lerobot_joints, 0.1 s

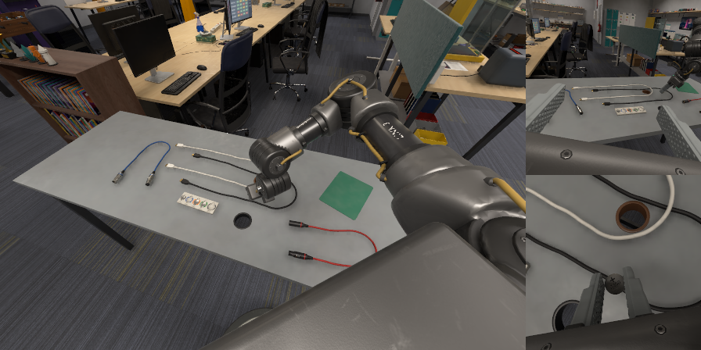R joints 90 25 -116 121 -71 -44 6, 510 -191 71, 51 -1 -86, -2 -100 0, 24. L joints 4 62 28 94 -68 43 -139, 480 459 321, 52 -85 -7, -85 -51 -13, 110. Torso joints 811. Base. Head -24 49. Camera 122 -32 644, 60 -27 -75, -41 -91 0
{"right_j1.pos": 89.6, "right_j2.pos": 25.3, "right_j3.pos": -116.1, "right_j4.pos": 121.1, "right_j5.pos": -70.6, "right_j6.pos": -44.1, "right_j7.pos": 5.9, "right_grip.pos": 22, "left_j1.pos": 4.1, "left_j2.pos": 61.6, "left_j3.pos": 27.5, "left_j4.pos": 94.5, "left_j5.pos": -67.8, "left_j6.pos": 42.7, "left_j7.pos": -139.1, "left_grip.pos": 100, "t1.pos": 811.0, "forward.pos": 0.0, "left.pos": 0.0, "turn_left.pos": 0.0, "pan.pos": -24.0, "tilt.pos": 48.7}

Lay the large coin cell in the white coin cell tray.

{"right_j1.pos": 88.2, "right_j2.pos": 20.1, "right_j3.pos": -114.4, "right_j4.pos": 114.8, "right_j5.pos": -65.5, "right_j6.pos": -42.8, "right_j7.pos": -3.7, "right_grip.pos": 19, "left_j1.pos": 3.8, "left_j2.pos": 61.4, "left_j3.pos": 27.5, "left_j4.pos": 94.5, "left_j5.pos": -67.7, "left_j6.pos": 42.7, "left_j7.pos": -139.4, "left_grip.pos": 100, "t1.pos": 813.9, "forward.pos": 0.1, "left.pos": 0.0, "turn_left.pos": 0.0, "pan.pos": -23.9, "tilt.pos": 48.7}
